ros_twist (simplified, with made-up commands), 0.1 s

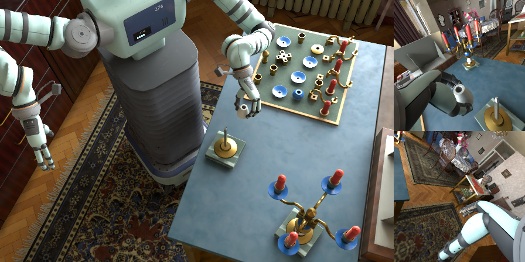R 365 -469 392, 0 0 -100, 91 -42 0, 81, tips 13 -10 103, 18 89 104, 3 90 105. L 488 88 210, 12 -40 -91, -96 -29 0, 31, tips 13 -16 104, 20 -59 105, 5 -60 105. Base. Camera 986 -366 1258, -44 24 -87, 57 82 -6

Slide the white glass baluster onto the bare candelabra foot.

right_twist: {linear: {x: 0.001, y: -0.004, z: -0.002}, angular: {x: 0.00, y: 0.00, z: 0.00}}
right_gripper: {position: 0.081}
right_thumb: {thumb_x: 0.000, thumb_y: 0.000, thumb_z: 0.000}
right_index: {index_x: 0.000, index_y: 0.000, index_z: 0.000}
right_middle: {middle_x: 0.000, middle_y: 0.000, middle_z: 0.000}
left_twist: {linear: {x: -0.012, y: -0.187, z: 0.016}, angular: {x: 0.00, y: -0.03, z: -0.17}}
left_gripper: {position: 0.017}
left_thumb: {thumb_x: 0.000, thumb_y: 0.000, thumb_z: 0.000}
left_index: {index_x: 0.000, index_y: 0.000, index_z: 0.000}
left_middle: {middle_x: 0.000, middle_y: 0.000, middle_z: 0.000}
cmd_vel: {linear: {x: 0.000, y: 0.000}, angular: {z: 0.00}}
